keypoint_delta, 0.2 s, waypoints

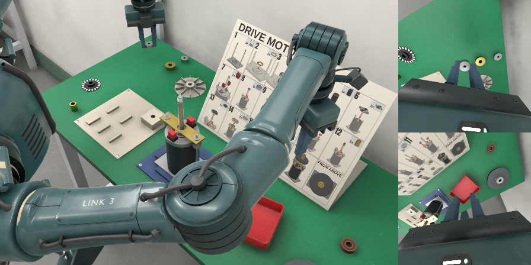R 178 541 489, -1 100 -1, 45 0 -89, 26. L -155 689 1035, 2 100 0, 98 -2 19, 23. Base. Camera 1587, 0 73 69, 100 0 0

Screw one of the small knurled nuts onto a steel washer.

R499500501 L510470450478500494522500506 B500500500
